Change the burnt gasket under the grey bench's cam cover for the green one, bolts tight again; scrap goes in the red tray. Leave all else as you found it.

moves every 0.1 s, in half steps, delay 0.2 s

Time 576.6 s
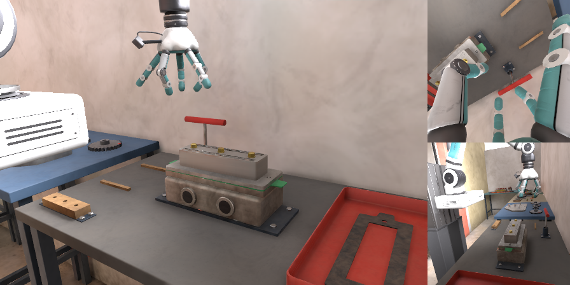C516 R475520461501600501556499583073t500454647i613463629m526535646r474536647l388464629e431403388

hold
R501500498
hold
hold
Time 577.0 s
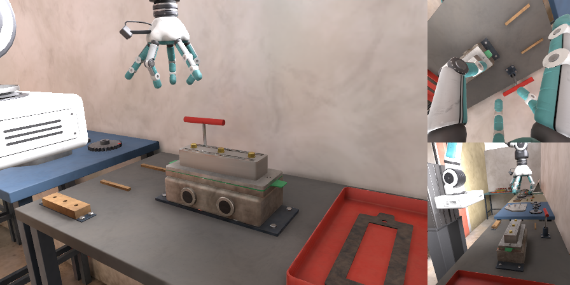C516 R471516455500600500556500583079t500452647i613463629m528538646r472538646l387464629e426400380

hold
hold
hold
hold
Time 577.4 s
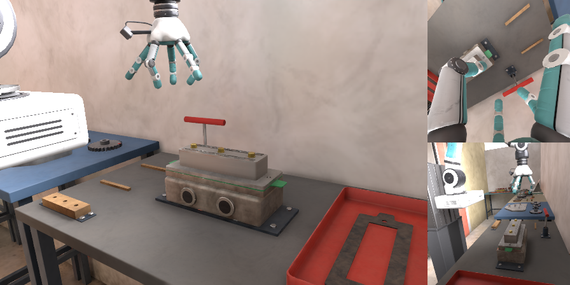C516 R471516456500600500556500583079t500452647i613463629m528538646r472538646l387464629e426400381

hold
hold
hold
hold
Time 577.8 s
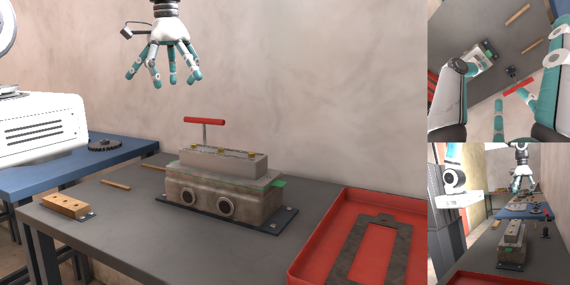C516 R471516456500600500556500583079t500452647i613463629m528538646r472538646l387464629e426400381

hold
hold
hold
hold
